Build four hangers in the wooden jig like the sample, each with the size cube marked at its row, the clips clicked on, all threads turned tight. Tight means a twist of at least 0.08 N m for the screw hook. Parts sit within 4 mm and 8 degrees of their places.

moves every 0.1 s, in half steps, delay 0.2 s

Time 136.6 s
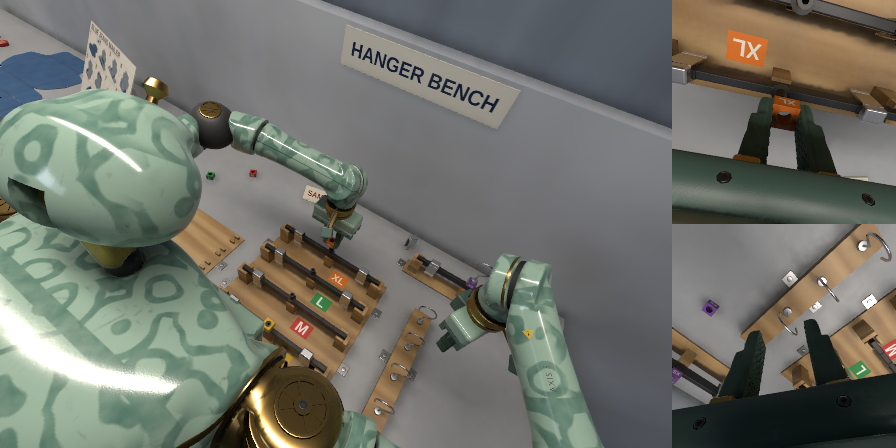C550 R573634298500600499411499455036e573599229 L519658366499600500416499554021e451590383

hold
hold
L498500501497500497500
L497502503495500491500
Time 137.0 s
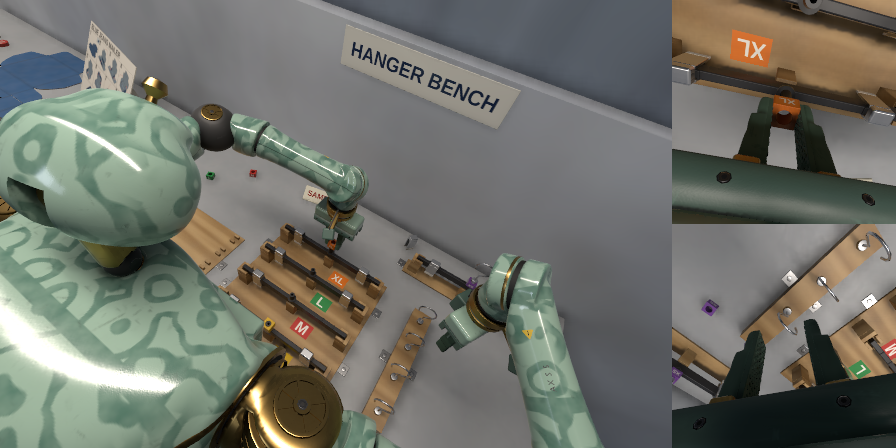C550 R573634298500600499411499455036e573599229 L519659367500600500416500554021e450590384

L495506504491500486500
L495506504490500484500
L496506501490500484500
L496506501490500484500
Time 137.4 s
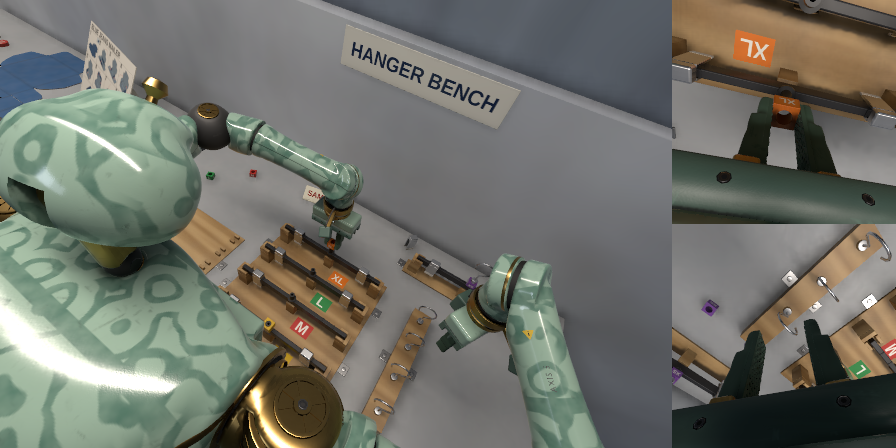C550 R573634298500600499411499455036e573599229 L519660367507600495416509554021e445593388

L496508501488500485500
L496508501488500483500
L498506501490500484500
L502504499493500486500
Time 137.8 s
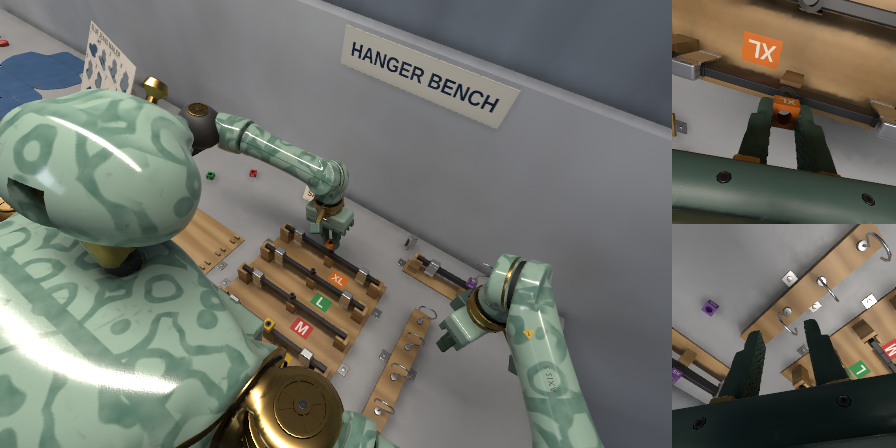C550 R573634298499600499411499455036e573599229 L518661368519597487418523552021e437598393

L503504497495500491500
L505504496
L507504495
L507506495501500502500
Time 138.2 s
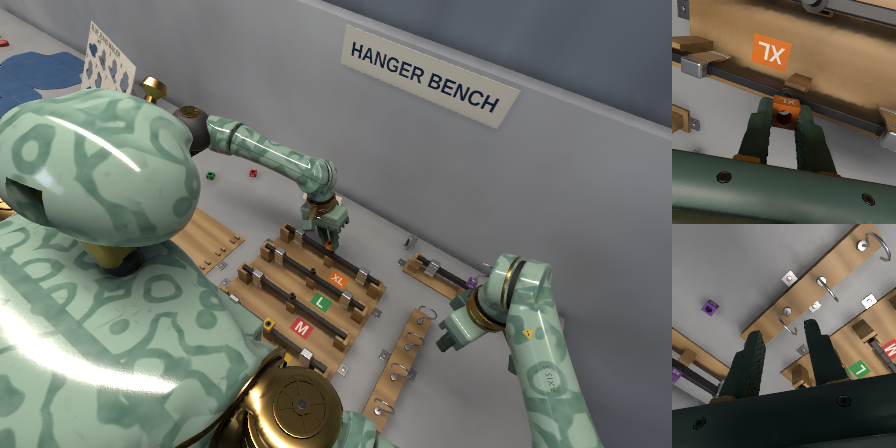C550 R573634298500600499411499455036e573599229 L519662367527595482420533551021e434601395

L505506496506500511500
L503502497513500519500
L503504497517500526500
L501506497519500529500
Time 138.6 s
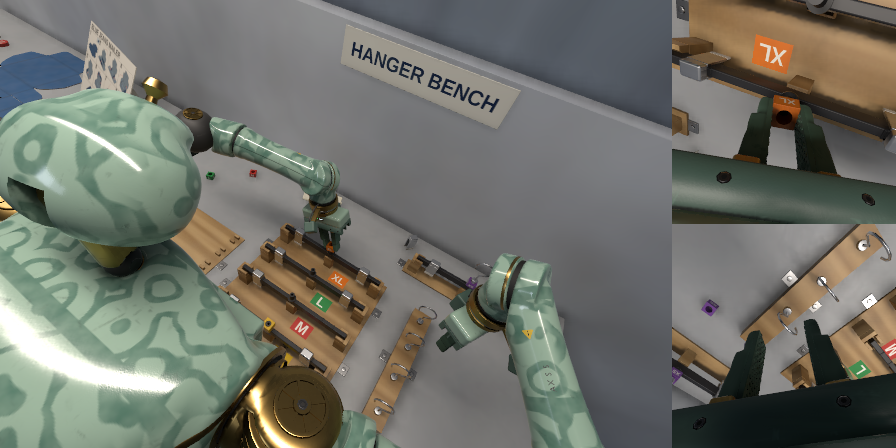C550 R573634298500600499411499455036e573599229 L519663367522596485419526552021e439599392

L500508500517500524500
L498508501512500515500
L496510501507500508500
L496510501
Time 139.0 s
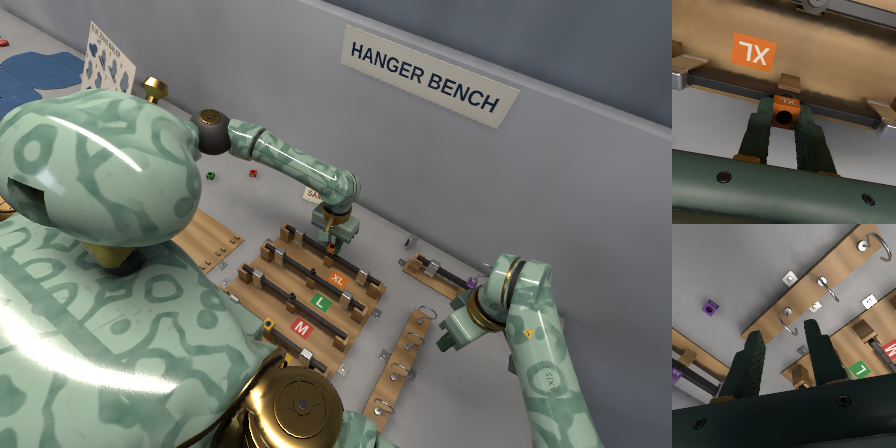C550 R573634298500600499411499455036e573599229 L520664367503600498416504554021e449595385

L498508501
L500504500
hold
hold
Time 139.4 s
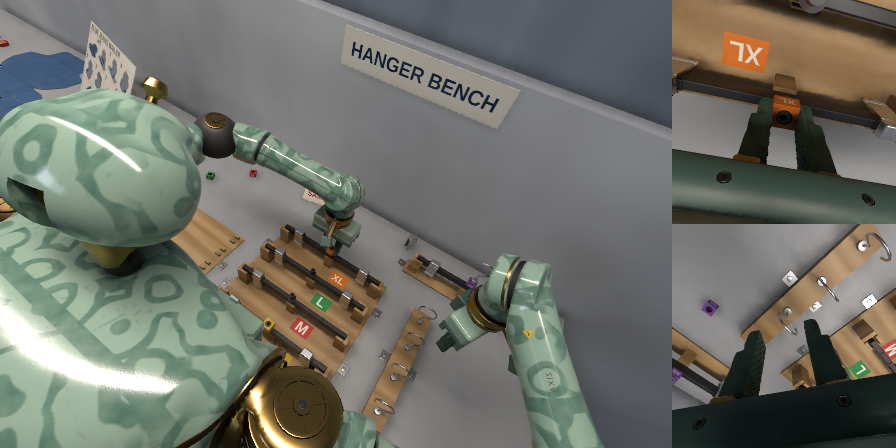C550 R573634298500600499411499455036e573599229 L519666367500600500416500554021e450595384

L500500500
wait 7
L500500500500500500519
hold
hold
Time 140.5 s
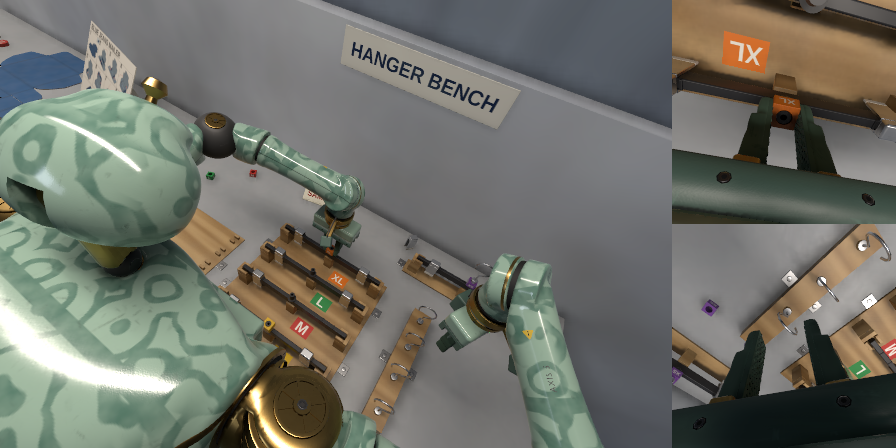C550 R573634298500600499411499455036e573599229 L519666367500600500416500554021e450595384

L499498498
R499500503500494500500 L499494498
R502502523501468497500 L498478501
R504506543500442494500 L495458504
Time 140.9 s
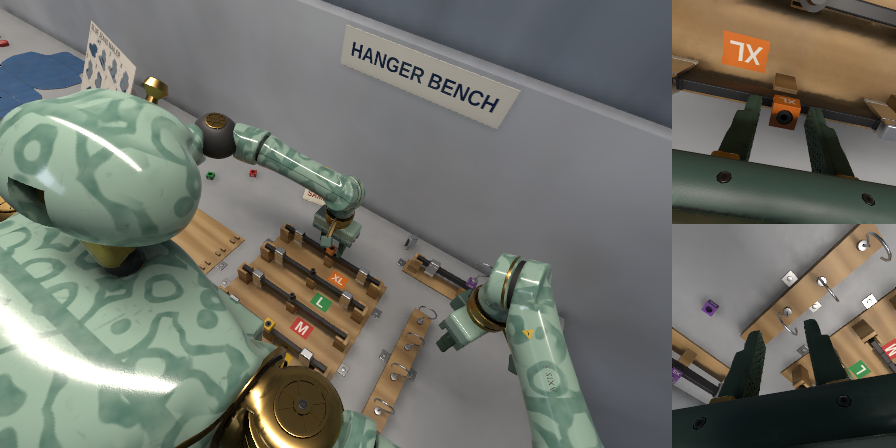C550 R573634298500600499411499454036e573599229 L519666367500600500416500554040e450595384

R506508553499428492500 L476440517
R507508555499424492506 L454430533500500500510
R504508554499424492500 L429434550
R504508554499424492500 L410446563
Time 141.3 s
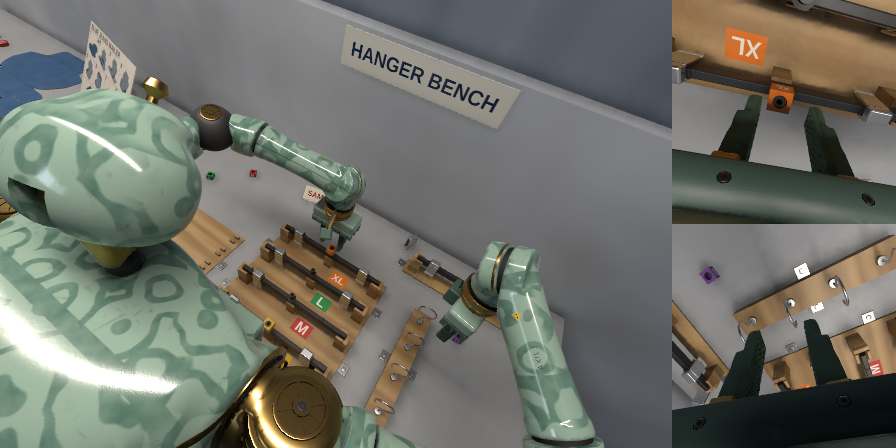C550 R574636307503600500439502421036e577602240 L516656369500600500416500554040e445587388

R507508555497424492500 L402456570
R506508553495424491500 L399462574
R506508553495424491500 L397466574
R506508553495424491500 L396470572
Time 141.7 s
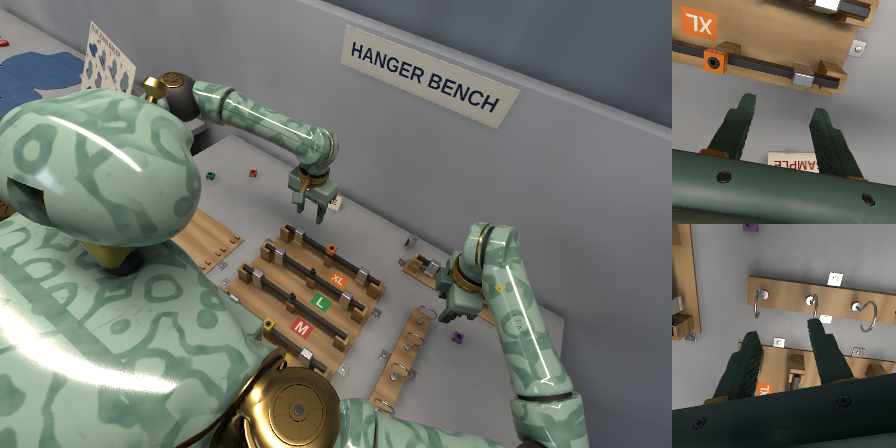C550 R576638319508600501492502400042e578602251 L497645383501600500416501554050e423581397

R506508553494424489500 L396472572
R506510553492424490500 L397474574
R507510555492424490500 L398478572
R507510555490424491500 L403482568
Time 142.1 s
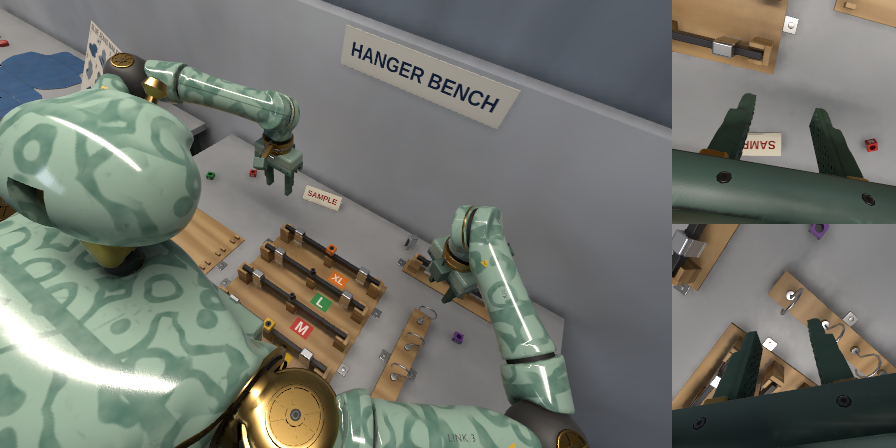C550 R577640331513599502547496412042e579601261 L475638399501600500416501554050e400579401

R506510553490424491500 L422486555
R506510553490424489500 L442490541
R508512552488426489500 L467494522
R508512552486426490500
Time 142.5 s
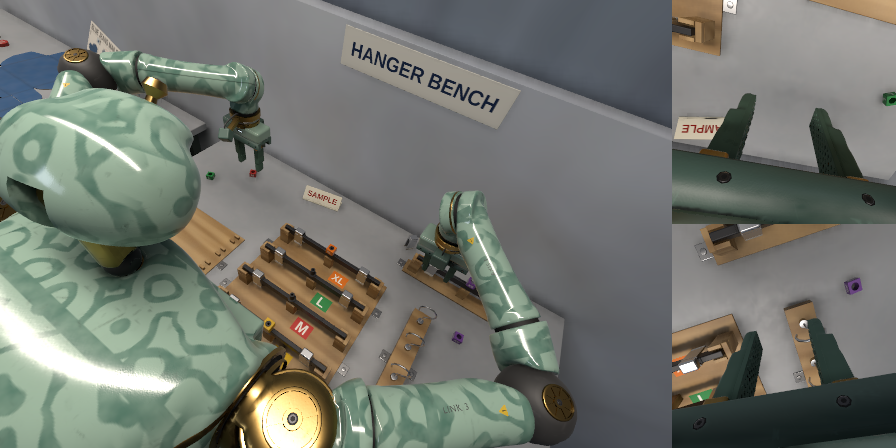C550 R579642343518598504587486452042e578599271 L457635413501600500416501554050e385581400

R506510553485426488500
R506512553485426488500
R506512553485426488500
R506512553483426489500
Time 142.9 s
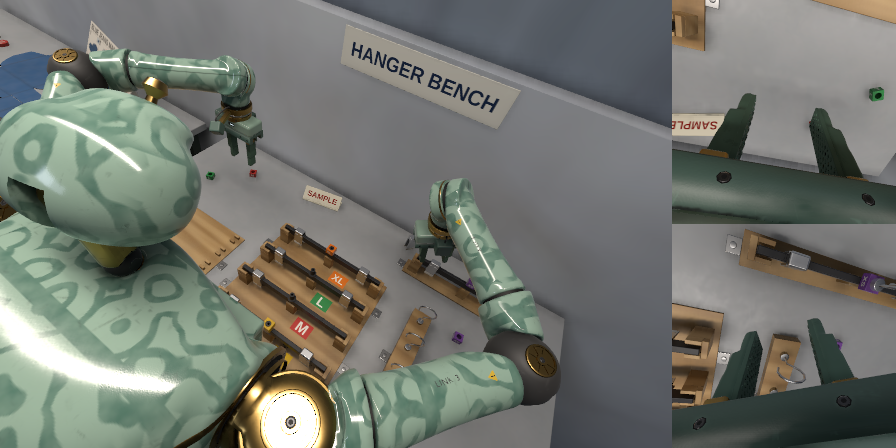C550 R580645354523597505597477507042e576596282 L455634414500600500416500554050e384581399

R506514553481426490500
R506514553481426488500
R506516553481426488500
R506516553481428488500
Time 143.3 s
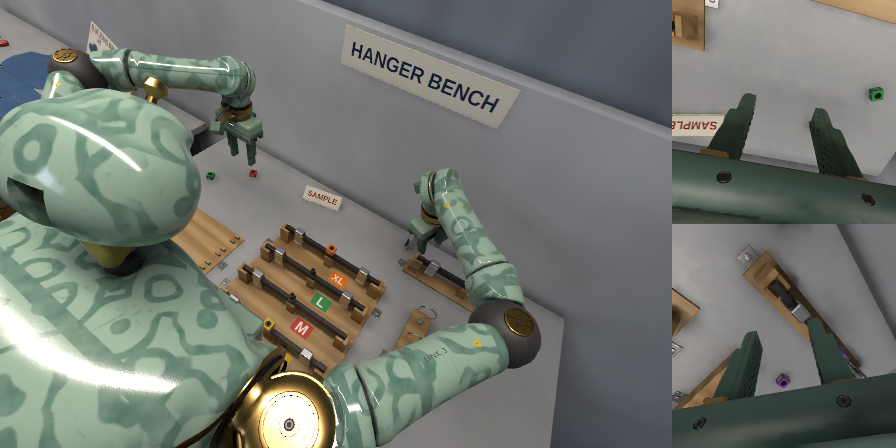C550 R582649366527596506575475561042e571595293 L455634414500600500416500554050e384581399

R506518553478428486500
R506520553478428486500
R506524553476428487500
R507530550476430487500
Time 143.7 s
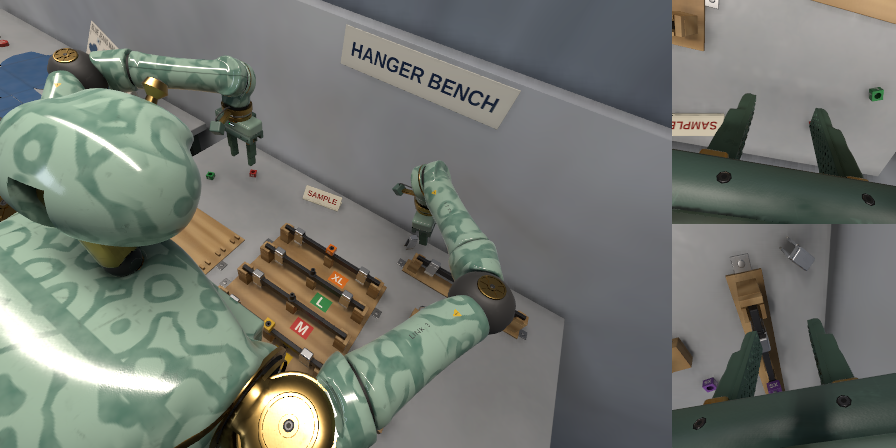C550 R583653378533594507530482594042e565595304 L455634414500600500416500554050e384581399

R504536543481442488500
R503538533486456490500
R502524516492476494500
R499508504
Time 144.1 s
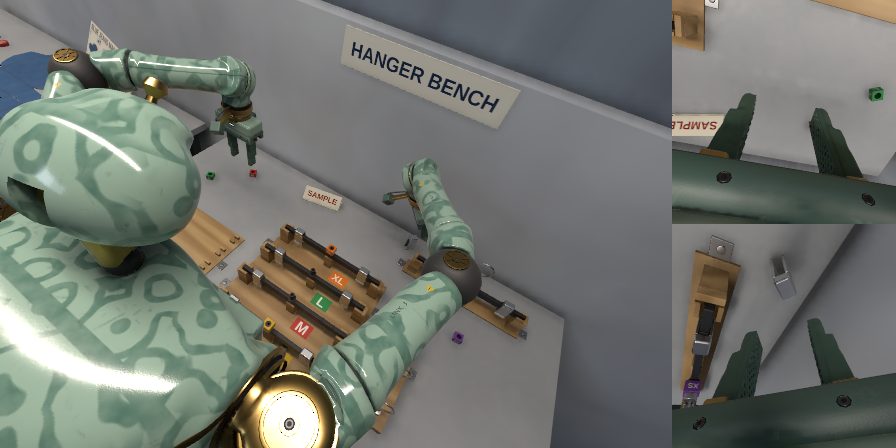C550 R585660388537593509483497598042e557598313 L455635414500600500416500554050e384581399

hold
hold
R501522497501498502500
R501546497
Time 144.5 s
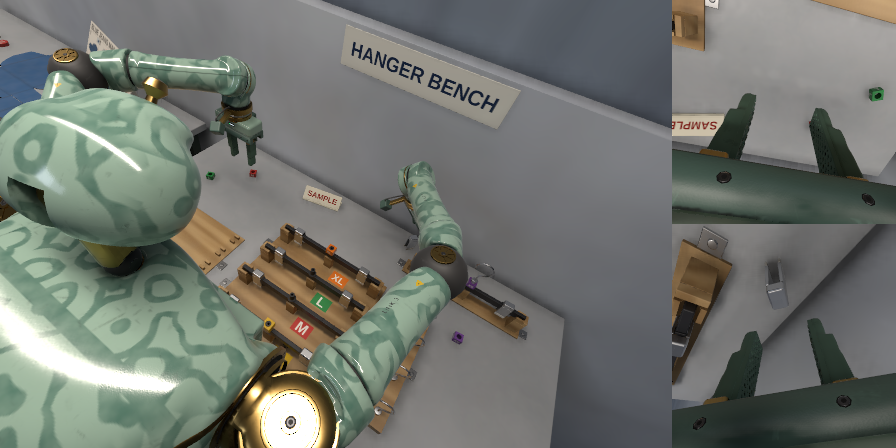C550 R585662390538592509476500597042e556599314 L455634414500600500416500554050e384581399

R499558498500498500500
R498554501
R500544500
R499530498
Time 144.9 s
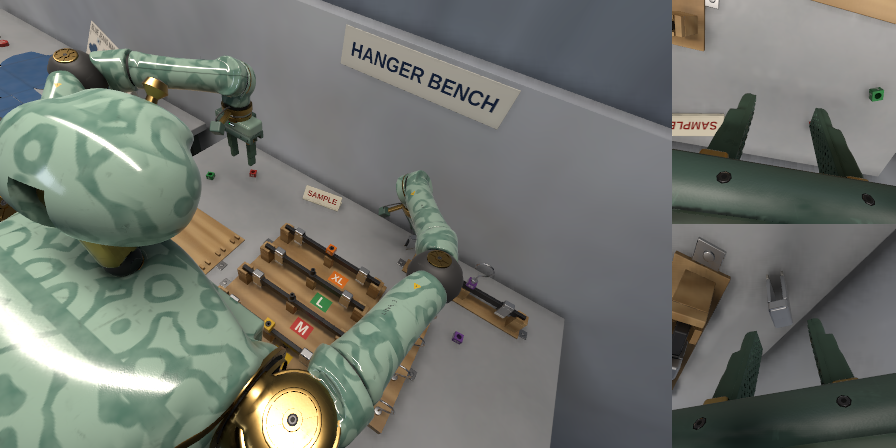C550 R585672390537593509475500597042e555606315 L455635414500600500416500554050e384581399

R499514498
hold
hold
R498498501500500500460
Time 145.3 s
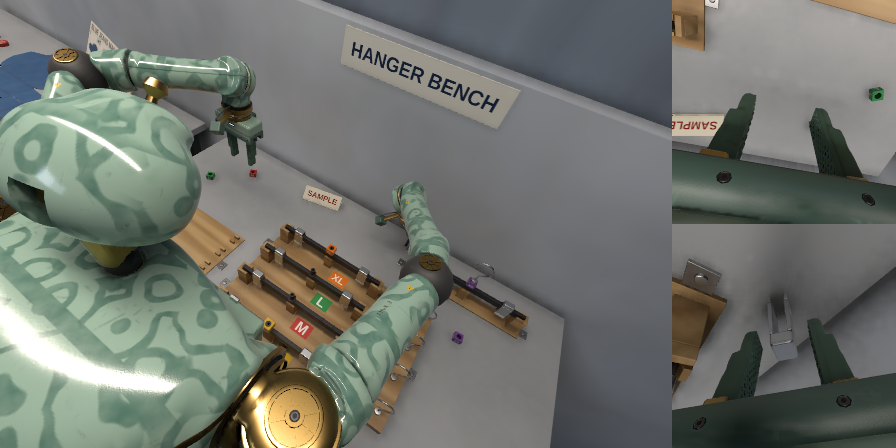C550 R585678390537592510475500597042e555608315 L455634414500600500416500554050e384581399

R500500500500500500460
R499500498500500500463
hold
R499496498
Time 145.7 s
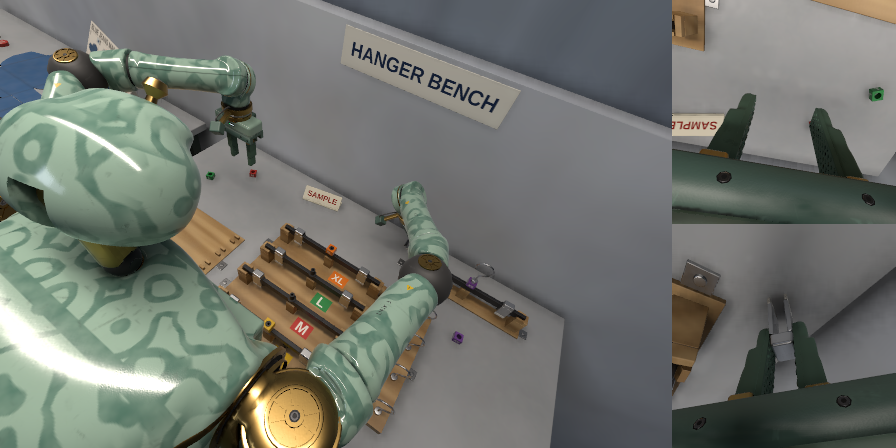C550 R585678390537592510475500597017e554608315 L455634414500600500416500554050e384581399

R500480500
R497460497
R482442479501506502500e528468477
R466432459501514502500
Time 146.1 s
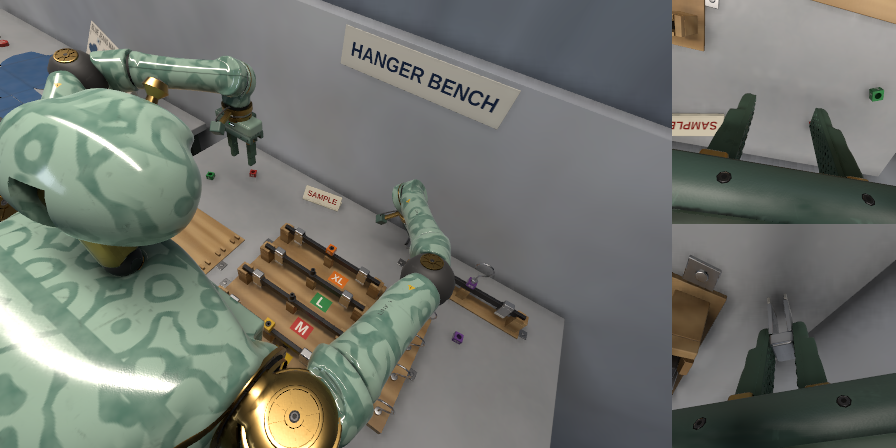C550 R585674390537592510475500597017e556606315 L455635414500600500416500554050e384581399

R448436438499520503500
R434446421499524504500
R425454412499528504500
R423460408497530503500
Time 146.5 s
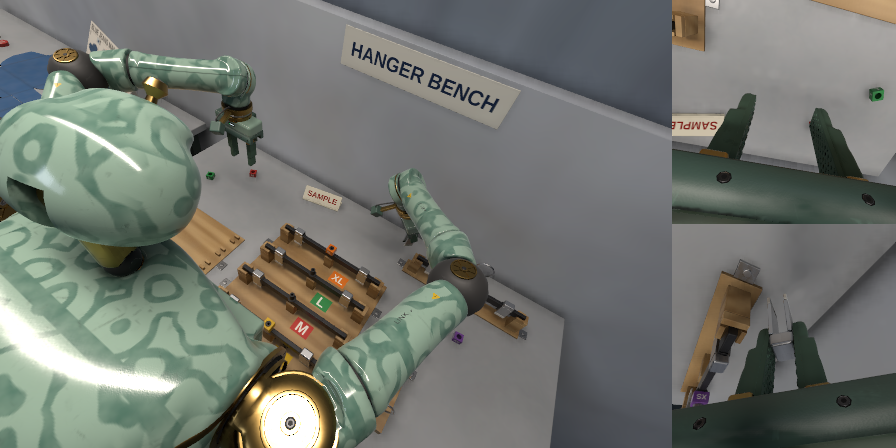C550 R574661378537593506487499599017e564596304 L455635414500600500416500554050e384581399

R421466409497530503500
R419470408497530503500
R418474406497530503500e512486475
R420478405496532501500
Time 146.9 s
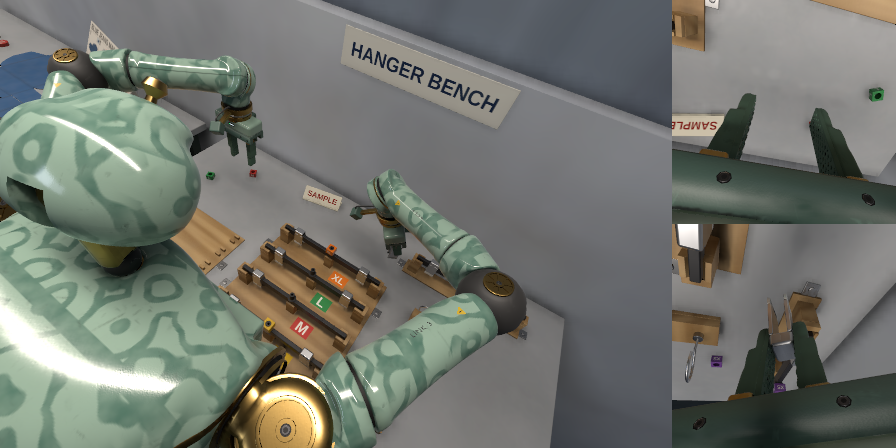C550 R557653359536593498509499600017e569588296 L455635414500600500416500554050e384581399

R420482405496532499500
R418486406497530499500
R416492406497530499500
R416500406497530499500
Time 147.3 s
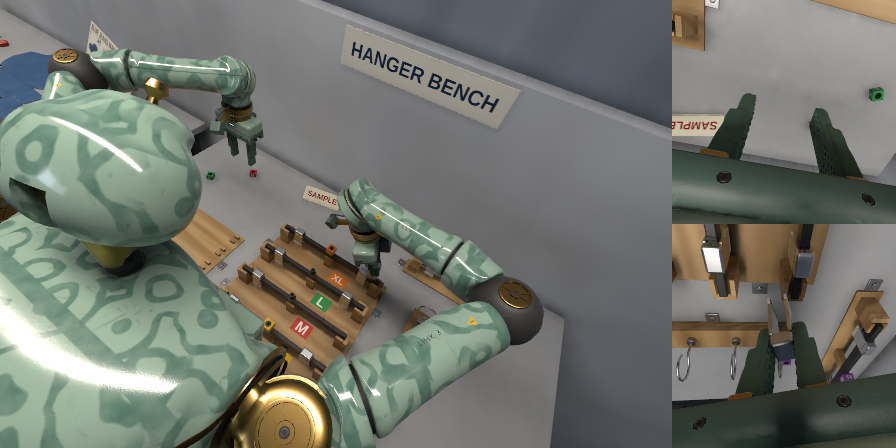C550 R540648339535593489530500595017e570586293 L455634414500600500416500554050e384581400

R422512411497530499500e493532522
R429524419497526499500e492548526
R448536442497520499500e488542527
R468540464498512501500e491528518
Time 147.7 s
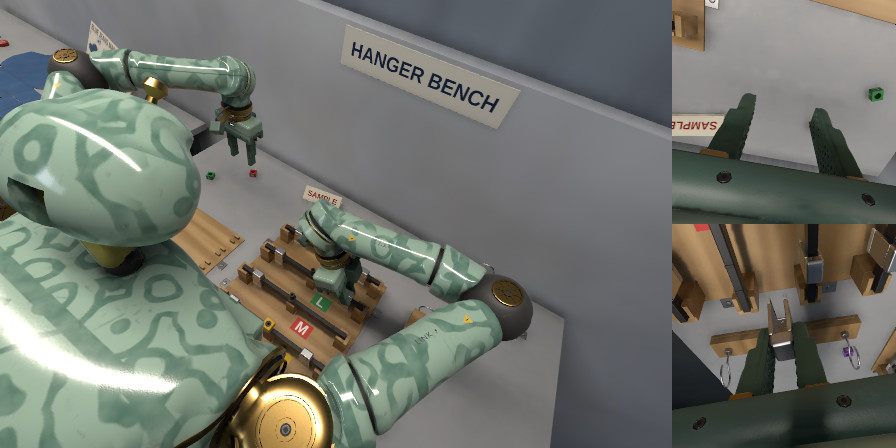C550 R524650320534592481549500587017e569592297 L455634414500600500416500554050e384581399

R486528484
R495514493
R499504498
hold
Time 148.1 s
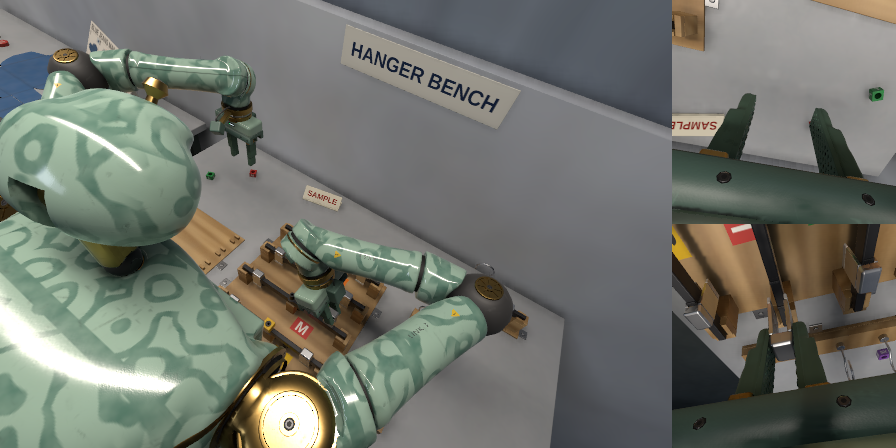C550 R520657315532592479554501584017e568596299 L455634414500600500416500554050e384581400

hold
R498504501
R498510501
R500518500
R500524500
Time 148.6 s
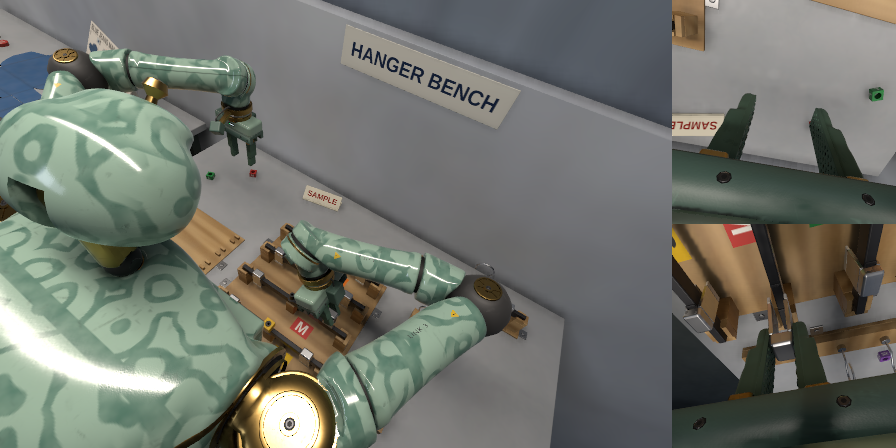C550 R520658316532592479554501584017e568597300 L455634414500600500416500554050e384581399

R500526500
R499526498
R500526500
R498526501
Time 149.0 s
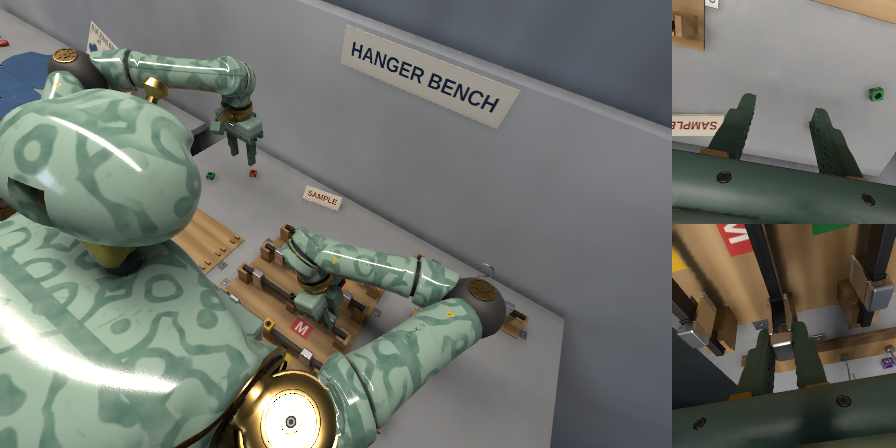C550 R520663316532592479554501584017e567601300 L455634414500600500416500554050e384581399

R500524500
R499524498
R499522498
R500520500
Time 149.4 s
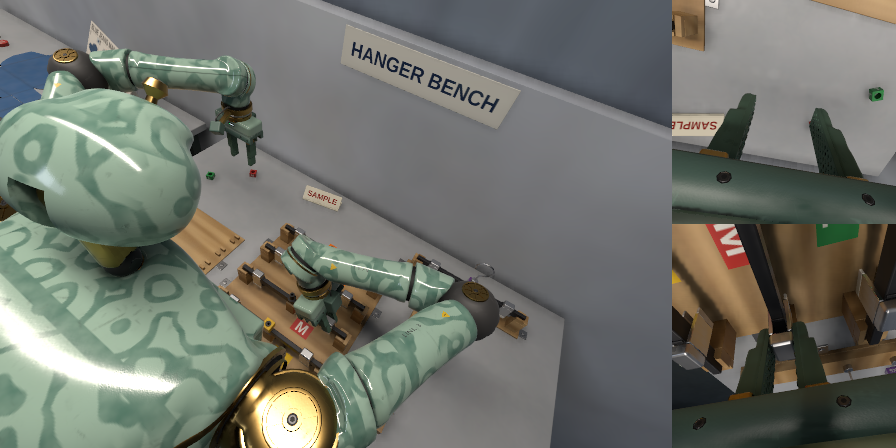C550 R520669316532592479554501584017e567604300 L455634414500600500416500554050e384581399

R500520500
R500524500500500500500
hold
hold
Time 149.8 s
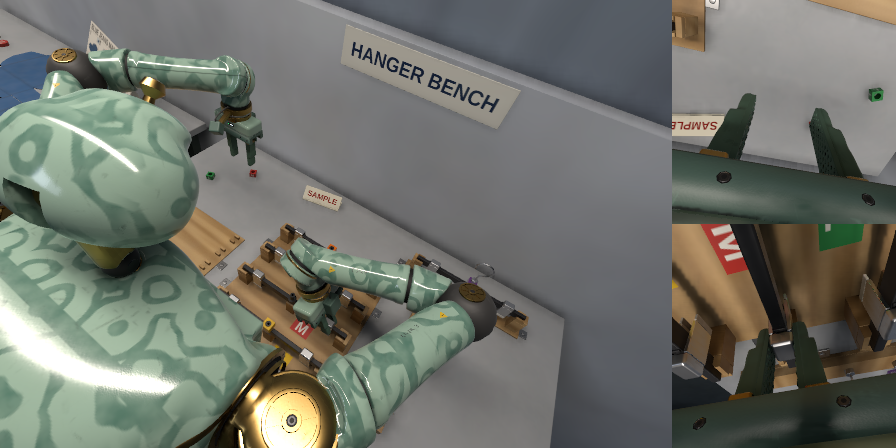C550 R520670316533592479554500584018e567605301 L455634414500600500416500554050e384581399

hold
R500508500
R499500498500500500519
R499498498
hold
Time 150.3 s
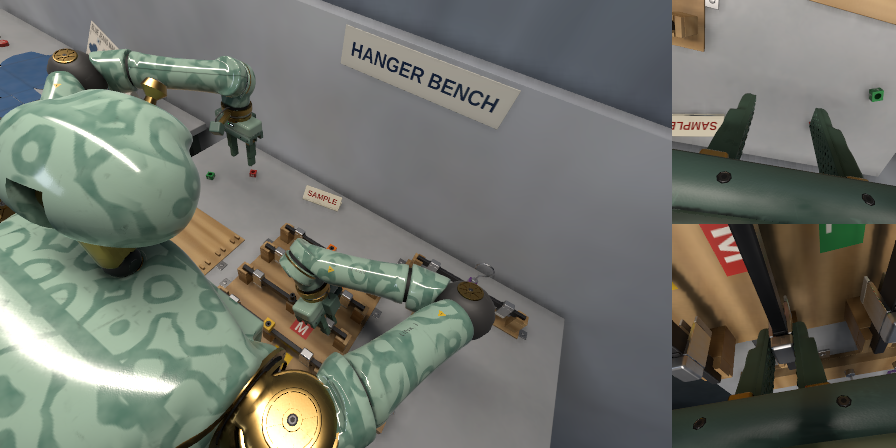C550 R520671316533592478554500584019e566605301 L455635414500600500416500554050e384581400

hold
R500492500 L496500501
R500470500 L479510518500494500500
R502444499500502500500 L456522537500486500500
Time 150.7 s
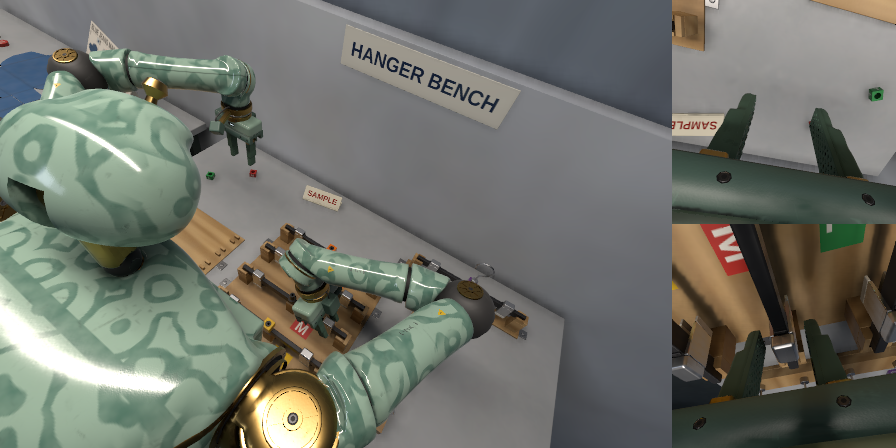C550 R520670316533592478554500584036e566604301 L454634414500600500416500554050e383581399

R513428502504508501500 L436532552500480500500
R531426504510516503500e527460450 L424540561500476500500
R556430504517530505500 L419548565500474500500
R577436501521542505500 L421550566501474502500
